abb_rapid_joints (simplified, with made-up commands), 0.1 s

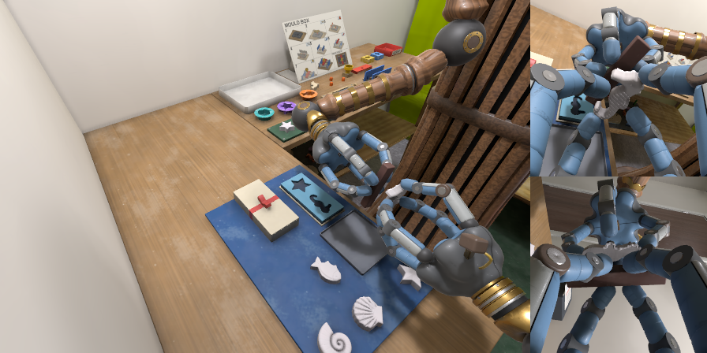R joints -92 22 122 85 66 -103 -73, 536 15 1035, 22 97 -2, 56 -11 82, 25, tips 0 -23 177, 22 -2 177, -2 21 178, -22 3 177. L joints 19 13 -9 60 85 -111 52, 540 73 1024, -21 -98 0, -30 7 95, 67, tips 0 42 179, 26 0 173, 0 -44 179, -26 0 173. Torso joints 644. Base. Camera 934 208 1418, -41 -61 -68, -81 58 -3
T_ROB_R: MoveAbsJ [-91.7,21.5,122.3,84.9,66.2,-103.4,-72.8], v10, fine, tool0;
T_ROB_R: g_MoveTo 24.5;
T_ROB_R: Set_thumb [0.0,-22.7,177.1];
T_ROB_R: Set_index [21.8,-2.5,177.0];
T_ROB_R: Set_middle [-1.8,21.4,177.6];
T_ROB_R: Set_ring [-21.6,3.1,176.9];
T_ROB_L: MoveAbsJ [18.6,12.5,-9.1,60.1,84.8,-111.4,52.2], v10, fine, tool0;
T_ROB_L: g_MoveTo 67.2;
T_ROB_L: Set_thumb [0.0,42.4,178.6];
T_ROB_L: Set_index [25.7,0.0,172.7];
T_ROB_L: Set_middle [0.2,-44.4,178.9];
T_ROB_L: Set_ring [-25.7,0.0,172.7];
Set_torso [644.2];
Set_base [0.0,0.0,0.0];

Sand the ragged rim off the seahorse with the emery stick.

T_ROB_R: MoveAbsJ [-92.5,22.4,121.9,85.3,65.3,-102.2,-72.3], v150, fine, tool0;
T_ROB_R: g_MoveTo 9.5;
T_ROB_R: Set_thumb [-2.0,-13.0,172.3];
T_ROB_R: Set_index [9.2,9.6,170.0];
T_ROB_R: Set_middle [9.0,6.0,169.3];
T_ROB_R: Set_ring [-8.0,-9.0,169.3];
T_ROB_L: MoveAbsJ [18.6,12.5,-9.1,60.1,84.8,-111.4,52.3], v10, fine, tool0;
T_ROB_L: g_MoveTo 52.5;
T_ROB_L: Set_thumb [0.0,29.5,174.5];
T_ROB_L: Set_index [25.5,0.0,172.7];
T_ROB_L: Set_middle [0.5,-25.0,172.1];
T_ROB_L: Set_ring [-25.5,0.0,172.7];
